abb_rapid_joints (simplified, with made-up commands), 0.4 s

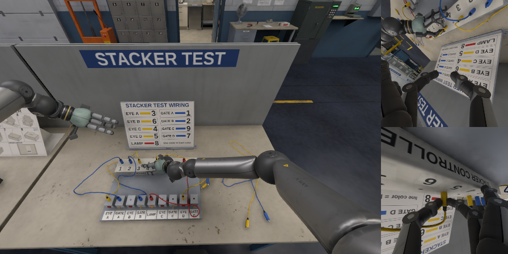R joints 58 7 -106 77 -3 -36 -7, 578 182 77, 59 52 -63, -66 75 0, 6, tips 0 -13 144, 23 78 145, 0 11 146, -23 78 145. L joints 78 63 -78 68 -69 40 -22, 614 364 315, 22 -72 -65, 61 62 -49, 23, tips 0 21 145, 23 -102 129, 0 -19 147, -23 -99 133. Torso joints 921. Base. Head 0 45. Camera 133 1 791, 71 0 -71, 0 -100 0
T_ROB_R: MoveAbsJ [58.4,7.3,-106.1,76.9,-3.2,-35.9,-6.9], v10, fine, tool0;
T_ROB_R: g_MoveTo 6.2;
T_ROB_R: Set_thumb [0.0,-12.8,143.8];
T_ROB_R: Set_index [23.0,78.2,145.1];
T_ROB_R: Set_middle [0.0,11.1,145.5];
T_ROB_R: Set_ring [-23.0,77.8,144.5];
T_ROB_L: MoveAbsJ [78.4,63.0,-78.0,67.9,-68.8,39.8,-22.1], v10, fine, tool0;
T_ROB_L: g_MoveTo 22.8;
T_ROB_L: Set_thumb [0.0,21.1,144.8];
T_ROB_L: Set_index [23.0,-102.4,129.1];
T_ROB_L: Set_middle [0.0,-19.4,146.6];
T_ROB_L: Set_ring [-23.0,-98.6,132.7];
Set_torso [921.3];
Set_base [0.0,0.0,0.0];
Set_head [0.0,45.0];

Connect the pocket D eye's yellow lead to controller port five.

T_ROB_R: MoveAbsJ [58.7,7.5,-105.5,77.6,-4.6,-36.6,-6.6], v10, fine, tool0;
T_ROB_R: g_MoveTo 6.5;
T_ROB_R: Set_thumb [0.0,-13.8,143.8];
T_ROB_R: Set_index [23.0,78.1,145.2];
T_ROB_R: Set_middle [0.0,12.2,145.7];
T_ROB_R: Set_ring [-23.0,77.9,144.5];
T_ROB_L: MoveAbsJ [78.5,63.2,-77.9,68.2,-68.8,39.7,-22.0], v10, fine, tool0;
T_ROB_L: g_MoveTo 22.9;
T_ROB_L: Set_thumb [0.0,21.0,144.7];
T_ROB_L: Set_index [23.0,-102.2,129.4];
T_ROB_L: Set_middle [0.0,-19.5,146.6];
T_ROB_L: Set_ring [-23.0,-102.0,129.3];
